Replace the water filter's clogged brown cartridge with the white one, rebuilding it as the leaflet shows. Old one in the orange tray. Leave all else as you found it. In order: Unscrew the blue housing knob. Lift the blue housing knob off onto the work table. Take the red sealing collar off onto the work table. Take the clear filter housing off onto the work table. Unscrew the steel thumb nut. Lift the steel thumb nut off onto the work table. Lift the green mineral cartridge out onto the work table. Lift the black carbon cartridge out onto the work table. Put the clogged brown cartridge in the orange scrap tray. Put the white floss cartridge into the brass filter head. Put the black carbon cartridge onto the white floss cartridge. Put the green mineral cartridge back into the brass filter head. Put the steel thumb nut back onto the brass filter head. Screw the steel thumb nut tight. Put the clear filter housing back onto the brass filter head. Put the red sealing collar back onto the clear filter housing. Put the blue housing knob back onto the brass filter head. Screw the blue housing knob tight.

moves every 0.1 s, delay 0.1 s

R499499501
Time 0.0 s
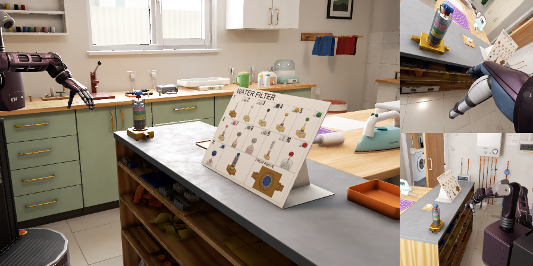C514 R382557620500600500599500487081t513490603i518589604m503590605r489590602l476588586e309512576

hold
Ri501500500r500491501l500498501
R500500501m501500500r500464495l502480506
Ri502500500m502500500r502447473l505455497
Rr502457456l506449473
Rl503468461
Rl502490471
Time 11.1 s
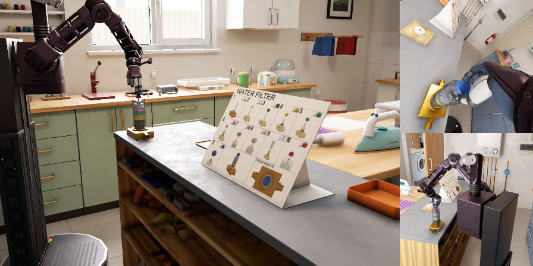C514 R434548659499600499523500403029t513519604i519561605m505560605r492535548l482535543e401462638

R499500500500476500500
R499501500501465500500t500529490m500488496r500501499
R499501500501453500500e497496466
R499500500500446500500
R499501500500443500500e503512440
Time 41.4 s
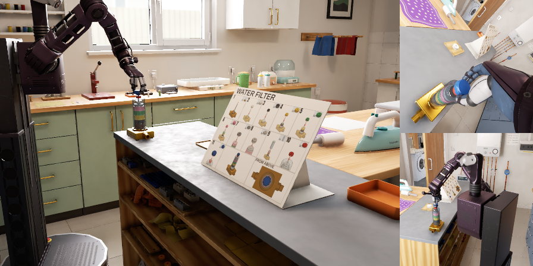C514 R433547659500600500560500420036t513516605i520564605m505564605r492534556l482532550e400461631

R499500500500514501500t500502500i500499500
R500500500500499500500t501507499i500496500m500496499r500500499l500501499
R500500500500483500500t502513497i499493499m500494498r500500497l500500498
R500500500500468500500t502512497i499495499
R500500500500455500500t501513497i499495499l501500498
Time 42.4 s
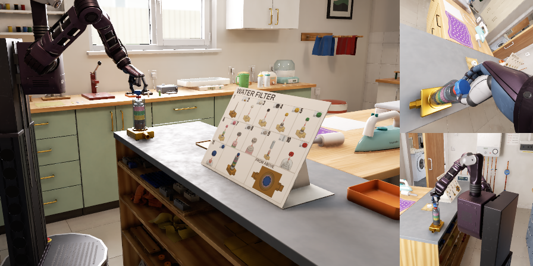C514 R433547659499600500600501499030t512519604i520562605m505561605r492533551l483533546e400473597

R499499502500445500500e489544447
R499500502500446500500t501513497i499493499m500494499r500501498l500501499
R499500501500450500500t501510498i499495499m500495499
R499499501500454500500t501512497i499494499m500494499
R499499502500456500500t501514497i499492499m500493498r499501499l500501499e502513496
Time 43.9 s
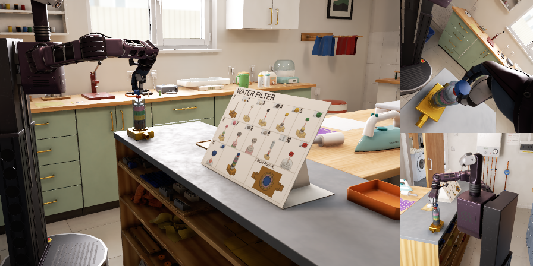C514 R434547659500600500445500584033t511516604i520562605m505562605r492536547l481535543e407499591

Rt502494500i500505500m500506500r500499503l501499503
Rm500503500
R499500501500504500500t501498500r500499505l500499505
R499500501500515500500m501500500
R499500501499529500500r500500503
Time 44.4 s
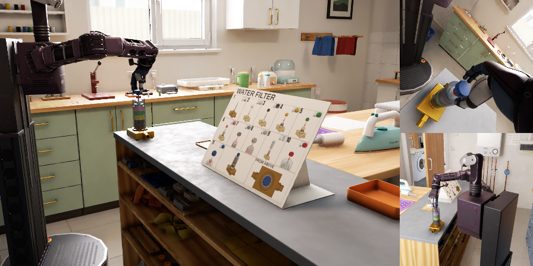C514 R434547659499600500449500586045t512510604i520568605m505568605r492534552l482533547e406498589

R499499500499543500500r500500502e480489475
R498499500500551499500r500500502l500500501
R498499501500551499500e478473483
R498499502500548500500r500500501
R499499502500544500500e488474498
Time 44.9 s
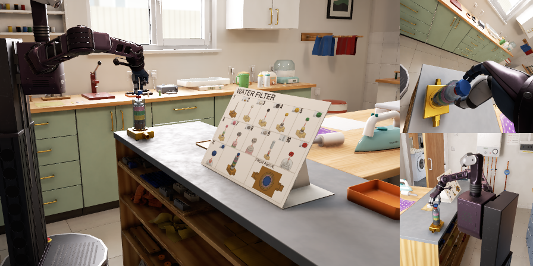C514 R433547659500600499523501597045t512510604i520568605m506568605r492534555l482533550e397488581

R498499502500542500500e495491499
R499500501500542500500e503507500
R501499501500547499500e510510506
R501499501500554499500
R501499502500558499500e520483536
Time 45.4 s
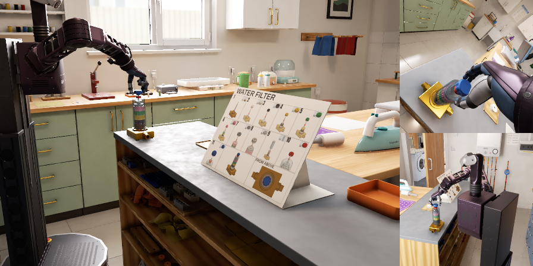C514 R433547659499600499585501553045t512510604i520568605m506568605r492534555l482533550e399487584

R500499503500559499500e517465552
R499499503500558499500e509451566
R499500501499559500500t500504500i500496500m500497500e500447575
R500499500498559500500t500502500i500497500e491452579
R500498500499558500500t501507500i500497500l501500500e490469570
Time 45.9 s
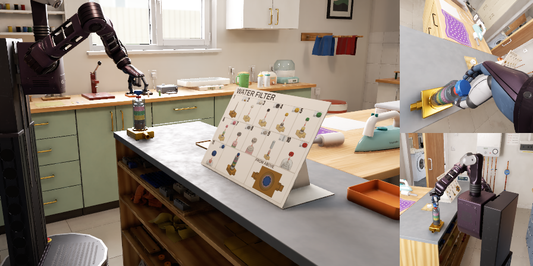C514 R433547660499600500589501455042t512512605i520566605m506567605r492534555l482533550e403466617

R500498500499550499500t500505500i500495500m500496500
R499499500499540500500i500495500m500496500e497495536
R499500500500523500500t500504500i500495500m500496500
Rt500499500i500499500m500496500
R499499501500491500500t501502499i500498499m499500500e497496499
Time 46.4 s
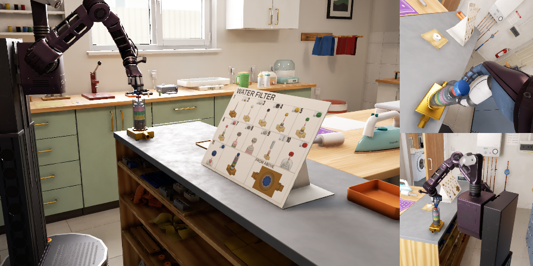C514 R433547659500600500541500409033t511516605i520562606m506561605r492534555l482533550e401462633

R499499500500477500500t502509498i499495499m500498499r500500499l500500499
R499499501500461500500t502516497i499492499m500495499r500500497l500500498e496495474
R499499501500450500500m500494499
R499499501500444500500t500511498m500495499l500500498e499507446
R499499501500442501500t500513497i499492498r500500498l501500498e504526429
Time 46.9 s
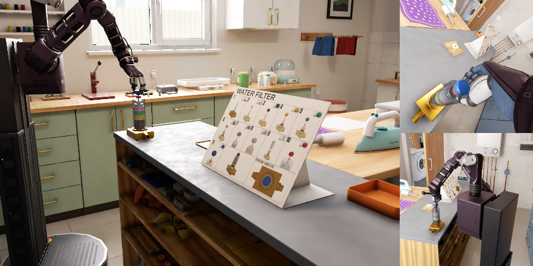C514 R433547659500600500585500447030t513518604i520561606m505560605r492534553l482533548e399461618

R499499502501442501500t500514497i499490498m500494498r500500498e505546418
R499498502501442500500r500500498l500500498e499556421
R499498501501444499500t501512497i499491498r500500498l500500498
R498498501500446500500t501509498i499493498m500496498r500500498
R498499502500449500500r500501498l500501498
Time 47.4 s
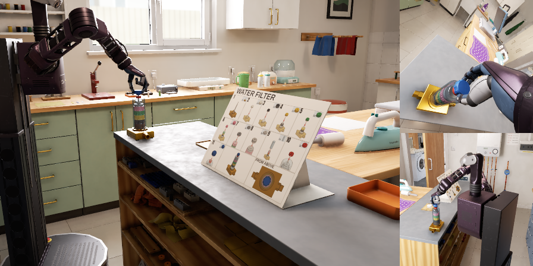C514 R434547659499600500590501543030t512518604i520561606m505560605r492534550l482533545e397481585

R498498501501453500500t500511498i499492498m500494498e492517480
R498498501501456500500t501514497i500491498m500493498
R498498501500456500500r500501499l500501499
R498498501500455500500
R498498501500453500500
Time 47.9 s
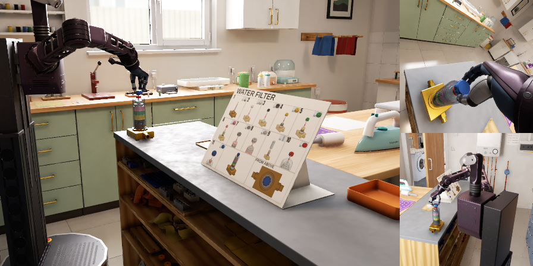C514 R434547659499600499530501595029t511519604i520561605m505561605r492535548l482535543e397491580

R498498501500448500500
R497498501501447500500t502513497r499501499e522515524
R498499502501454500500
R498500502500467500500
R498500501500484500500
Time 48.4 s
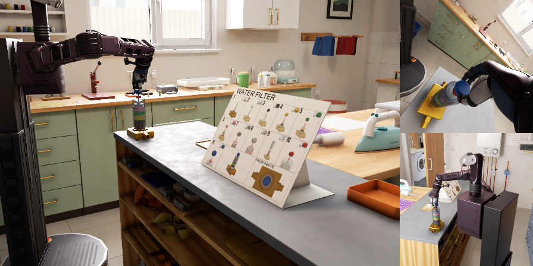C514 R434546659500600500450500586029t511518604i521560605m505560604r491536547l482535543e407499591

R498500500500495500500t502512498i498492499m500495499
Rt502511498i499494499m500496499
Rt502510498m500497499
R498496501m500496499
R498486501t503512498i499493499m500495499
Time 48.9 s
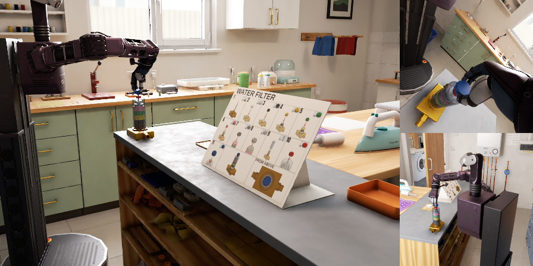C514 R434546659499600500443499582030t511518604i520560605m505560604r491536547l482535543e408499592

R499476499500501500500t502510498i499494499m500496499
R501471497499504500500e495485498
R505479490499508500500
R512501478500514500500
R518523468500517500500
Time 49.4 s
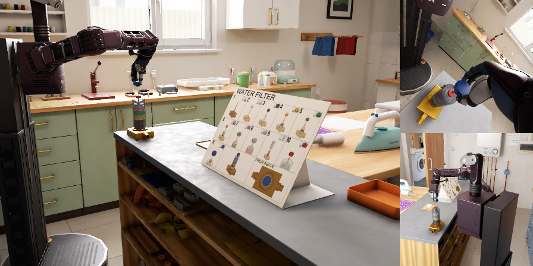C514 R435536656499600499449500586030t512518604i520560605m505560605r491536547l482535543e405495588

R520534463500518500500
R520536464500518499500e487515479
R519536465500518499500t501511498
R519535465499517500500t501512497i499493498
R519535465499517500500t501514497i499492498m500495498
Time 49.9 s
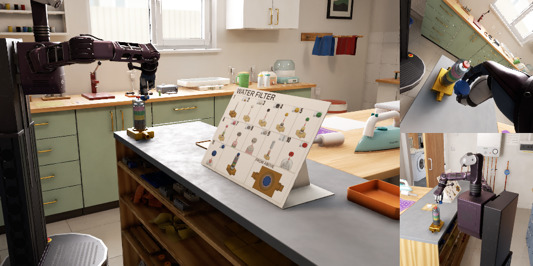C514 R446554638499600500479500598030t512518604i520560605m505560605r491536547l482535543e399504578

R520535464499518499500t501512497i499493498
R520535464500518499500t501514497i499492498
R519535465500517499500e495514496
R519535466499517500500t501515497e499513500
R518536469499516500500e501516502
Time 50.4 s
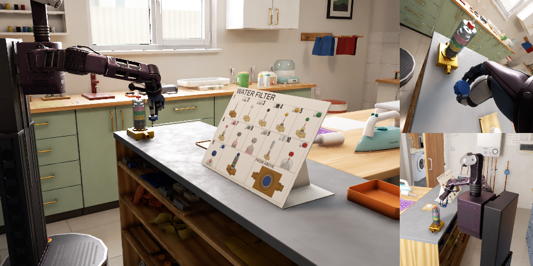C514 R456572619499600500510500600029t511518604i520560605m505560604r491536547l482535543e397512575

R514538475499513499500e504519504
R509536483500509499500
R504531490
R501522496t502512498
R500510500499501499500t501509498i499494499m501497499
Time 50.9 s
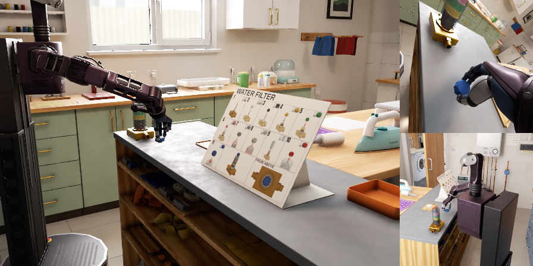C514 R462590608499600500526500596029t511518604i520560605m505560604r491536547l482535543e398521578

R499502501
hold
hold
R499503501
R499507501
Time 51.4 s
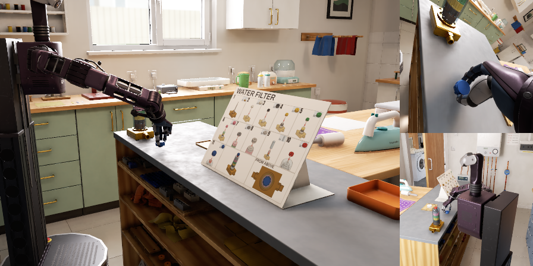C514 R462592608500600499527501596030t511518604i520560605m506560604r491536547l482535543e398522578

R499509501501499500500
R499507501t501507499i499495499m500497500
R499504501t500502500i500498500m500499500
Rt500499500i500501500m500501500
R499501501t500497500i500503500m500503500
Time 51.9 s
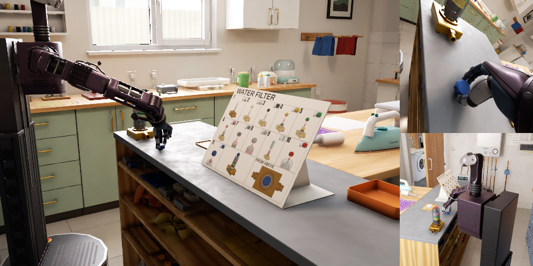C514 R462595608500600500526500596031t511517604i521561605m506560605r491536547l482535543e399524579

Rt500495500i500505500m500505500
Rt501495500i500506500m500506500r500499503l500499503
hold
R499497501t501495500i499505500m500505500r500498506l501498505
R499488501t501495500i499505500m500505501l500500503
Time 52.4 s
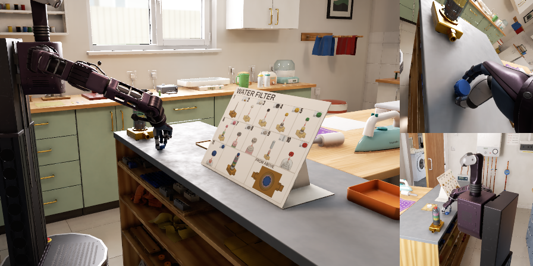C514 R462596608500600500526500596044t512511604i520567605m506567605r491535550l481534545e399524579

R499477501t501505500i500495500m500496501r500499505l501499504
R498465503t501508500i500496500m500497500
R495458506500501500500t500505500i500496500m500496500e494475489
R489456518500503500500t500504500i500498500m500498500
R483459529500504500500t500509499i500495500m500494499r500501498l500500499
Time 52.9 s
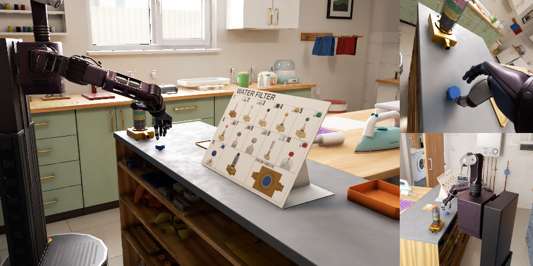C514 R461581610500600500527500596039t513515604i520566605m506566605r491533555l482533550e395514574

R479462537500504500500t500503500i500498500m500498500r500501500l500500501
R478464539500504500500t500498500r500500501l500500501
R478464539500504501500l500500501
R477465538500505501500e495480498
R477465539501505500500e498480501
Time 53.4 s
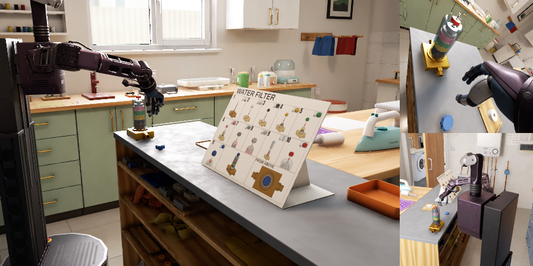C514 R451562628500600500534500594035t513516604i520563605m506563605r491534556l482533550e391504571

R477465540501504500500e500479504
R478465539500504501500
R478465539500505501500
R478465539501505500500
R478470538501504500500
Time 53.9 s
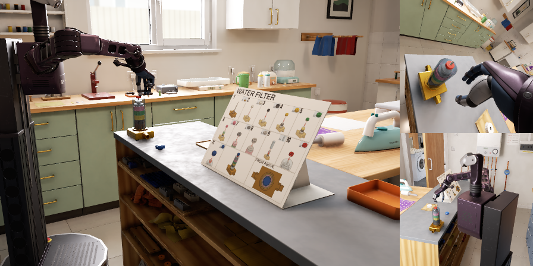C514 R440544648500600500542500591035t513515604i520563605m506563605r491534556l482533550e392492575

R482489531500504501500e507482514
R487511522500503501500e508491512
R493523511
R497524504
R499515501
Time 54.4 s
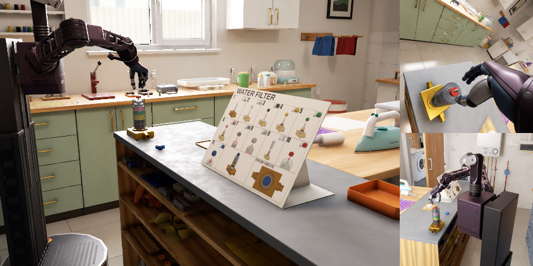C514 R433545659500600500546500589035t513515604i520563605m506563605r491534556l482533550e396489579

hold
hold
hold
R500506501500501499500
R500511501t500506500i500494500m500494500
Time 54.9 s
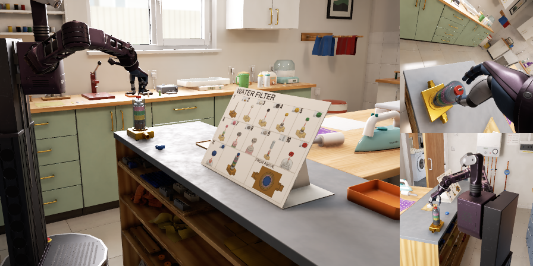C514 R433547659500600500546500589035t513515604i520563605m506563605r491534556l482533550e396490579

R499513502t500512500i500488500m500488500
R499511502499501500500i500489500m500489500
R499507501t500504499i500498499m500498499r500500499l500500499
R499503501500500500500t500508498i499498499m499498498r500500498l501500498
Rt501511497i499497499m499496498r500500497
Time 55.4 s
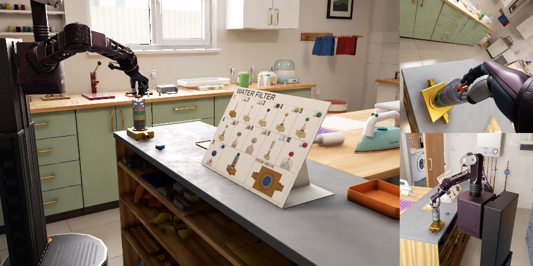C514 R433552660500600500548500588019t513523604i520554605m506555605r491534555l482533550e397491580

Ri499496499l501500498
Rt502510497i499495498m500494498r500500498l501500498
Rt501510497r500500498l501500498
R500497501i500496499r500500498l500500498
R500488501r500500498l500500498
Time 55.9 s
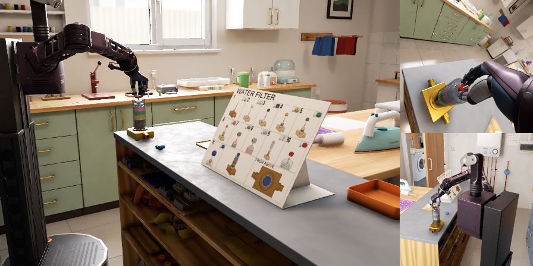C514 R433552660500600500547500588016t513525604i519553604m505555605r492533552l483533547e397491580

R500477501
R499470501r500500498l500501498e493487498
R503472500500501500500
R512482498500502500500
R523498495500504500500r500501499l500501499
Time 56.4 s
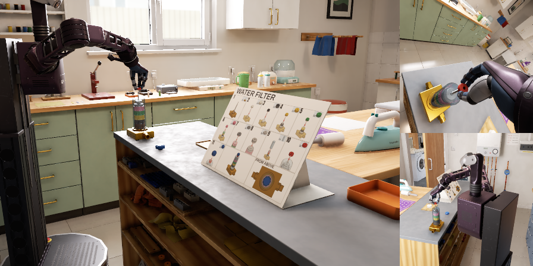C514 R435541659500600500548500588016t513525604i520553605m505555605r492533549l482534544e395487580

R532519492500505500500
R536534491499505500500
R537539491499505500500e515516511
R537540492500505499500r500501499l500501499
R537540491500505499500
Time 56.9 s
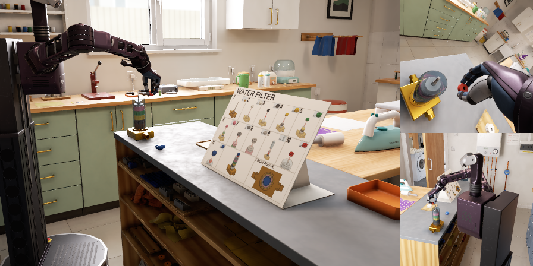C514 R452553655499600500555500583016t513525604i520553605m505555605r492534548l482534543e402494584

R537540491500505499500
R538540491500505499500
R537540491500505499500t500510497r499501499
R536540491500505499500
R532540492500504499500
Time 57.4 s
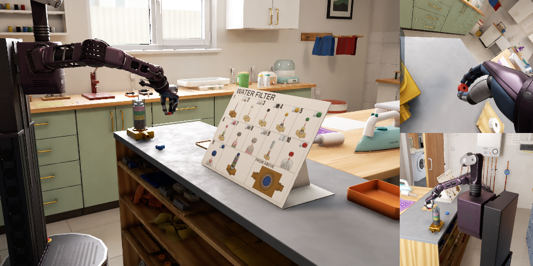C514 R471574650500600500562500578016t513525604i520553605m505555605r491536547l482535542e410510593

R525540494500504499500e511532522
R517538496e506527519
R509531498e503522514
R503521500e502517509
Re500509503
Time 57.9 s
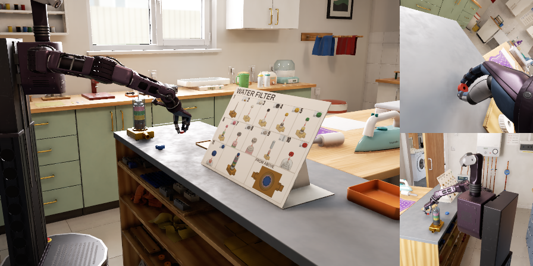C514 R481592647500600500565500576016t513525604i520553605m505555605r491536547l481535542e413523601

R499502501
hold
hold
R499502501
R499506501
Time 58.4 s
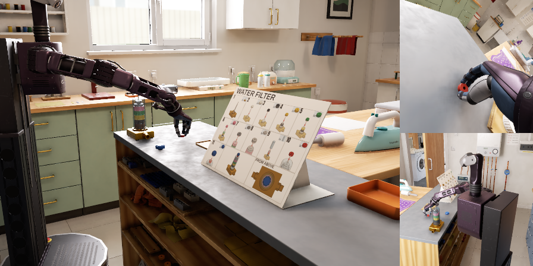C514 R481594647500600500565500576016t513525604i520553605m505555605r491536547l481535542e413524602

R498508501499500500500
R498507501t499508498i499497499m500496499
R499504501t500503500i500499500m500499500
Rt500499500i500501500m500501500
Rt501497500i500503500m500503500
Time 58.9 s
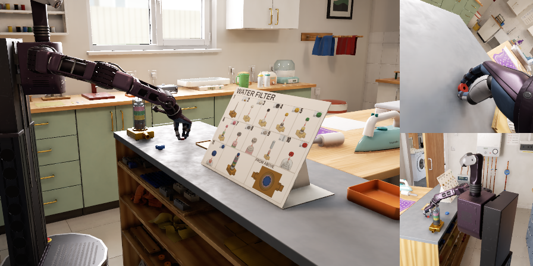C514 R481597647500600500565500576018t512524604i520554605m505555605r491536547l481535542e413526603

Rt500496500i500504500m500504500
hold
Ri500503500
R499497501t500495500i500506500m500505500r500499501l500500501
R497488501t500493500i500506500m500506500l501498502
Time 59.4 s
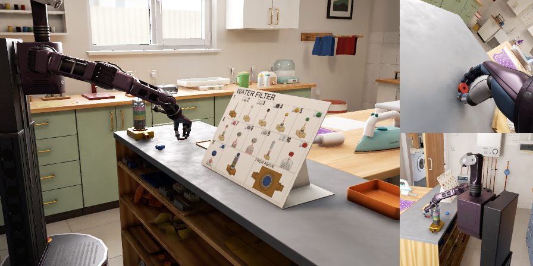C514 R481597647500600499565500576025t513521604i520558605m505559605r491536547l481535542e413526603

R494476502t500493500i500506500m500506500r500500504l500499503
R487465504500501500500t500484500i500515500m500515500r500499503l501498505
R480460506500502500500t500482500i500518500m500517500r500499506
R471458508500503500500l500500503
R464458510500503501500r500500504l500500501
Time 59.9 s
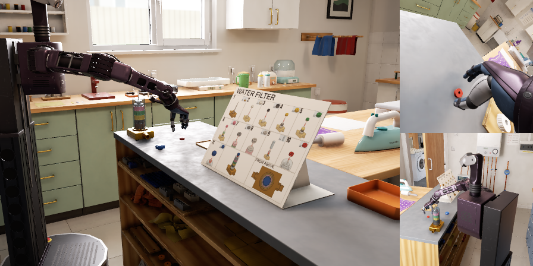C514 R476583649501600499567500574064t512501604i520578605m505578605r491534553l482533548e410511594

R461458511500504501500i500502500m500502500l500500501e485465479
R461459511500504501500e484476479
R461458511500504500500l501500501
R461458511500504500500
R461458511500504501500
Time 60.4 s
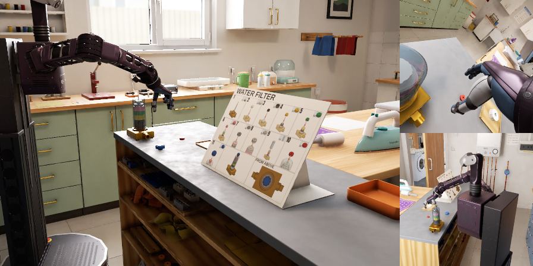C514 R457562654501600500572500570072t512497604i520582605m505581605r491534555l482533549e402496585

R461459511500504501500
R461459511500504501500
R462463511500504501500e488478496
R469483509499503501500
R478506507499502500500
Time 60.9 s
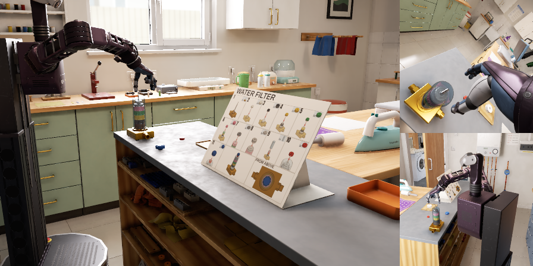C514 R438542659500600500577500564072t512497604i520582605m505581605r491534556l482533550e396486581

R489521504
R496523502
R499515501
hold
hold
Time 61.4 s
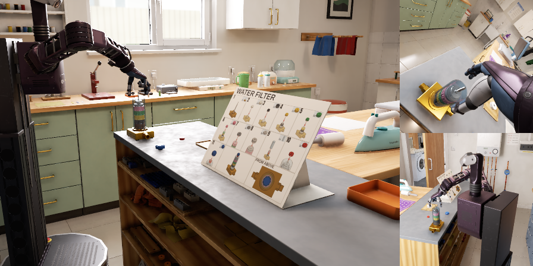C514 R434550660500600500577500563072t512497604i520582605m505581605r491534556l482533550e398490582

hold
R500507501
R501515500t500508500i500493500m500494500
R500519500501500501500t500514500i500487500m500488500
R500517501i500487500m500488500
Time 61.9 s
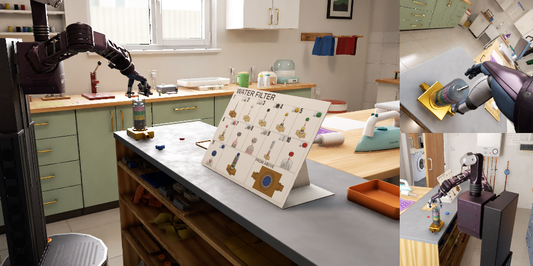C514 R434554660500600499577500563064t512501604i520578605m505578605r491534556l482533550e399493582

R499510501t500505500i500498500m500498500
Rt501511500i499497500m500498499r500500498l500500499
Rt502520499i499493500m500495499l500500498
Rt502522498i499490500m500491499r500500497
R500499501t502523497i499487500m500489499l501500498
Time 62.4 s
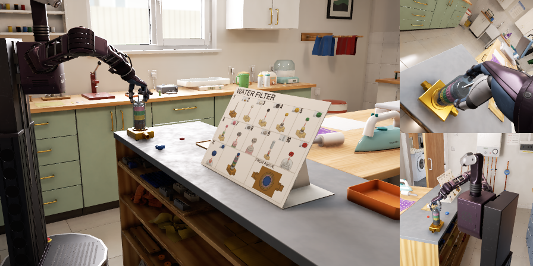C514 R434557660499600500577500563052t512508605i520573605m505572605r491534554l482533548e400494582

R500490501i499487499r500500498l501500498e497491500
R500479501m500489498r500500498
R499471502r500500498l500500498
R498468501
R499467501m500490498r500500498l500500498
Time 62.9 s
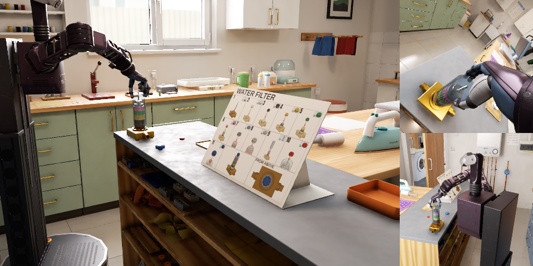C514 R434549660499600500577500563051t513508605i520572605m505571605r492534551l482533545e397488581

R500467501
R500468501
R499468501t501523496r500501498l500501499
R499468501e492485501
R499468501
